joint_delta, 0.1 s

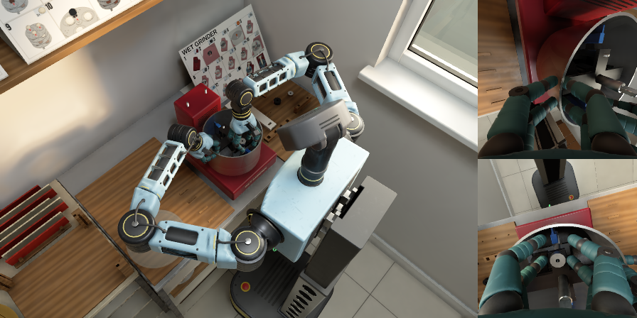R joints 96 44 -88 121 108 -92 6, 344 -105 225, -18 6 -98, 32 95 0, 30, tips 19 -23 131, 19 23 131, -19 23 131, -19 -23 131. L joints 92 36 -90 109 -78 65 -25, 421 -10 212, -4 -46 -89, -8 -88 46, 0, tips 19 8 131, 19 -6 130, -19 -6 130, -19 7 130. Torso joints 751. Base. Camera -91 482 1311, 32 -41 -85, -78 -63 1

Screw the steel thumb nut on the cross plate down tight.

R499469500487491442187501t500500501i500500500m500500500r500499500 L499503502501503499498500t500481490i499526484m499525484r500468475 B500500500
